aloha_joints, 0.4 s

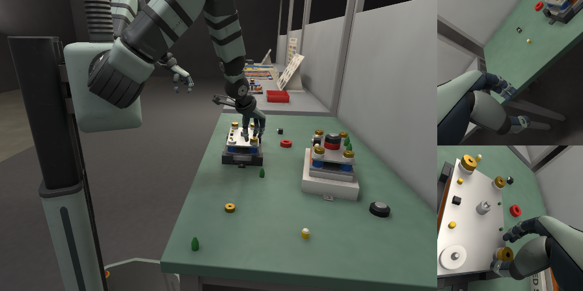R joints 143 10 18 125 7 15 -20, 472 -111 942, -1 -1 -100, 92 38 -1, 39, tips 13 16 105, 20 63 105, 7 72 106, -9 34 55. L joints 163 16 -55 127 -43 -14 -58, 374 391 1015, 0 -1 -100, -94 34 -1, 37, tips 12 -15 105, 20 -64 105, 5 -64 105, -8 -34 55. Torso joints 723. Base. Camera 52 -864 1248, 35 86 -37, 93 -37 1
[2.841, 0.274, -0.952, 2.221, -0.749, -0.247, -1.021, 0.46, 0.012, -0.015, 0.105, 0.020, -0.064, 0.105, 0.005, -0.064, 0.105, -0.008, -0.034, 0.055, 2.489, 0.180, 0.314, 2.188, 0.131, 0.268, -0.352, 0.48, 0.013, 0.016, 0.105, 0.020, 0.063, 0.105, 0.007, 0.072, 0.106, -0.009, 0.034, 0.055, 0.723, 0.000, 0.000, 0.000]

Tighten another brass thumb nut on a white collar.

[2.841, 0.274, -0.952, 2.221, -0.749, -0.247, -1.021, 0.46, 0.012, -0.014, 0.105, 0.020, -0.064, 0.105, 0.005, -0.064, 0.105, -0.008, -0.034, 0.054, 2.488, 0.191, 0.304, 2.194, 0.124, 0.272, -0.368, 0.42, 0.013, 0.016, 0.104, 0.020, 0.062, 0.105, 0.006, 0.063, 0.105, -0.009, 0.034, 0.055, 0.723, 0.000, 0.000, -0.001]
